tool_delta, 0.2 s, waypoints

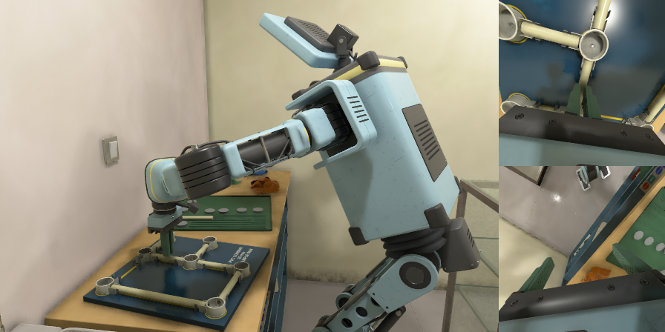R 287 243 1478, 0 100 0, -77 0 -63, 110. L -243 474 953, 0 100 -2, -31 -1 -95, 7. Base. Camera 1249, 0 23 97, 100 2 0

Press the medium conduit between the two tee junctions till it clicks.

R500500500 L500500502500500500501 B500500500
